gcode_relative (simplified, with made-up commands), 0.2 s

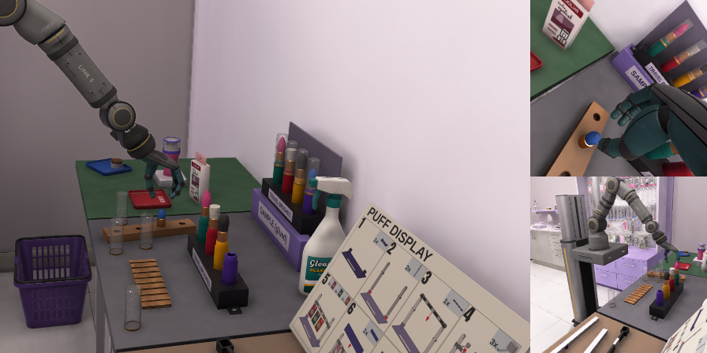R 540 39 99, 0 0 -100, 100 3 0, 29, tips 13 18 104, 18 60 105, 3 60 105. Base. Camera 254 -1316 623, 35 88 -32, 94 -34 9

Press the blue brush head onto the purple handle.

G91 G1 X0.1 Y-0.2 Z-22.6 A0.0 B0.0 C0.0 S29.5
